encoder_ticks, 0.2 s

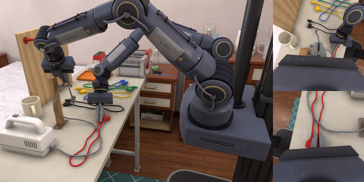R joints -23 78 -6 62 35 51 70, 523 154 16, -20 60 -78, 95 32 0, 5. L joints 0 47 -11 60 20 66 93, 643 192 208, 17 -48 -86, -94 -33 0, 5. Torso joints 508. Base. Camera 81 874 551, 31 -85 -43, -94 -34 0
1791,2933,1975,2749,2444,2629,2842,5,2047,2582,1922,2734,2279,2795,3109,5,508,0,0,2048

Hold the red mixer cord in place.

1792,2933,1975,2749,2444,2630,2842,0,2048,2582,1922,2734,2280,2795,3108,0,508,0,0,2048
